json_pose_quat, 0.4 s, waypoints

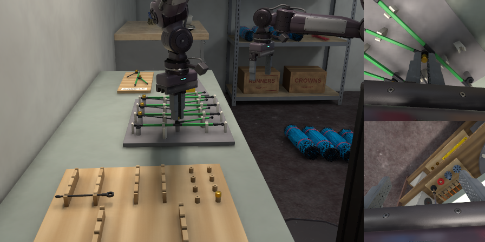R 352 -148 81, 0 0 -100, 0 100 0, 110. L 336 363 63, 0 0 -100, 16 99 0, 10. Base. Camera -298 1130 412, 59 -73 -35, -78 -63 0
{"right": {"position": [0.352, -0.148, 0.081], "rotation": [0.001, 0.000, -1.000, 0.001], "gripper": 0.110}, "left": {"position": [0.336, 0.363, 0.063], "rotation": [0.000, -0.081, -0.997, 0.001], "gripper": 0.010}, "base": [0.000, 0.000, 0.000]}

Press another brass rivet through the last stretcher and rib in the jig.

{"right": {"rotation": [0.002, 0.000, -1.000, 0.001]}, "left": {"position": [0.335, 0.363, 0.058], "gripper": 0.000}}
